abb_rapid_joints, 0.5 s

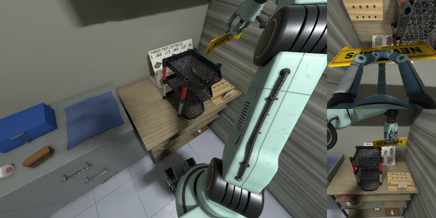R joints 46 25 49 21 84 -109, 483 -370 453, 35 -1 -94, 39 91 14, 3, tips 0 -6 146, 7 2 146, -12 9 147. Torso joints 235. Base. Camera 41 182 691, 53 -22 -82, -39 -92 0
MoveAbsJ [45.6,25.0,48.8,20.5,84.3,-109.0], vmax, fine, tool0;
g_MoveTo 2.9;
Set_thumb [0.0,-6.3,146.5];
Set_index [6.5,2.4,145.9];
Set_middle [-12.4,8.6,146.8];
Set_torso [234.9];
Set_base [0.0,0.0,0.0];

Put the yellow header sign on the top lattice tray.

MoveAbsJ [32.7,22.1,51.8,15.3,83.9,-95.6], vmax, fine, tool0;
g_MoveTo 0.0;
Set_thumb [0.0,7.4,139.5];
Set_index [-9.3,-4.7,135.9];
Set_middle [4.5,-3.3,136.7];
